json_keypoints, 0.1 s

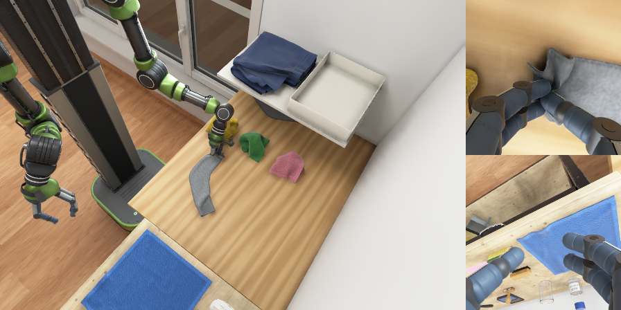R 376 -362 326, 41 -11 -91, 33 94 4, 37, tips 0 -27 146, 12 27 146, -12 27 146. L 458 275 20, 0 0 -100, 20 -98 0, 0, tips 0 6 144, 12 -2 147, -12 -4 146. Base. Camera 953 -297 1241, -30 43 -85, 77 64 5
{"right": {"points": [327.0, -349.5, 435.0, 366.0, -389.2, 324.9, 385.1, -335.4, 327.1], "thumb": [0.0, -27.5, 145.6], "index": [11.5, 26.7, 146.2], "middle": [-11.5, 26.7, 146.3]}, "left": {"points": [457.1, 274.5, 139.9, 459.5, 264.8, 19.9, 455.6, 284.4, 19.9], "thumb": [0.0, 6.2, 144.4], "index": [11.5, -1.8, 146.7], "middle": [-11.5, -4.0, 146.1]}, "base": [0.0, 0.0, 0.000]}

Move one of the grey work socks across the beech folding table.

{"right": {"points": [327.1, -348.9, 435.1, 366.2, -388.8, 325.1, 385.3, -335.0, 327.2], "thumb": [0.0, -27.7, 145.5], "index": [11.5, 26.9, 146.1], "middle": [-11.5, 26.6, 146.2]}, "left": {"points": [457.1, 274.3, 139.3, 459.4, 264.5, 19.3, 455.4, 284.4, 19.3], "thumb": [0.0, -17.8, 129.4], "index": [11.5, 18.2, 134.7], "middle": [-11.5, 13.9, 135.1]}, "base": [-0.1, 0.2, 0.000]}
